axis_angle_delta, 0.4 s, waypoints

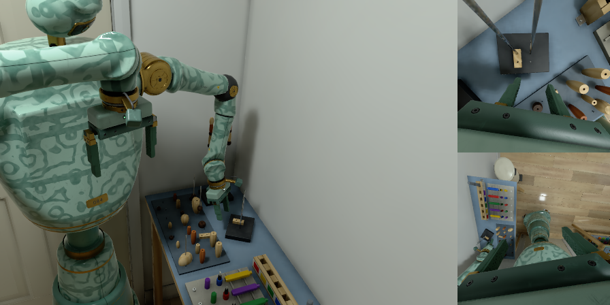R 348 -18 645, 0 1 -100, 0 -100 -1, 110. L 106 506 86, 25 9 -96, 38 -93 1, 52. Base. Camera 965 -336 1080, -61 60 -51, 67 74 7

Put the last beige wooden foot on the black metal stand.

right position: 0.0 0.0 0.0
left position: -0.6 -5.1 -0.2; rotation: 0.00 -0.05 -1.00 26.6
base: 0.0 0.0 0.0
